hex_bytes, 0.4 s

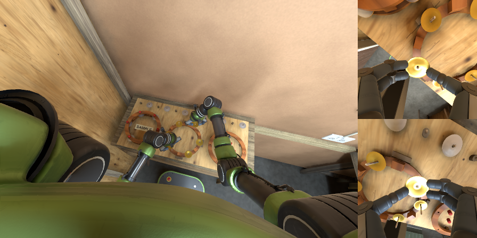R 110 855 385, 0 100 0, 97 0 23, 31, tips 0 -24 129, 12 25 130, -12 23 130. L -54 848 238, -1 100 0, 90 0 44, 31, tips 0 25 129, 12 -25 130, -12 -23 131. Base. Camera 941, 0 90 44, 100 0 0

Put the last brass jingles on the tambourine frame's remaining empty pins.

8078028387F87FF7E5E0E8008008008008008008008008007B98038717F980080FDF4800800800800800800800800800800800800
